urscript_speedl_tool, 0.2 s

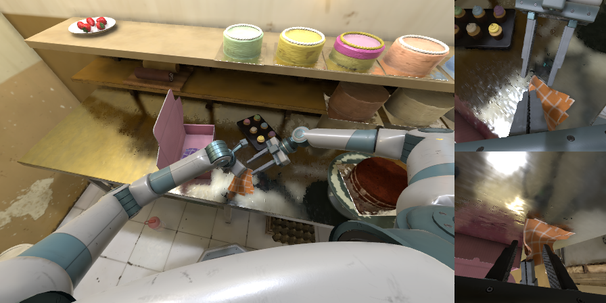R 117 692 399, -74 64 -19, 24 0 -97, 51. L 64 672 384, 36 88 30, 64 0 -77, 2. Base. Head -12 54. Camera 761, 0 81 58, 100 0 0

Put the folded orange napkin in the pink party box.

speedl(in_tool([-0.006, -0.003, 0.066, 0.00, 0.00, 0.00]), a=5) # right
rq_move(153) # right
speedl(in_tool([-0.001, -0.001, -0.001, 0.00, 0.00, 0.00]), a=5) # left
rq_move(254) # left
set_base([0.000, 0.000, 0.00])
set_head([0.00, 0.00])
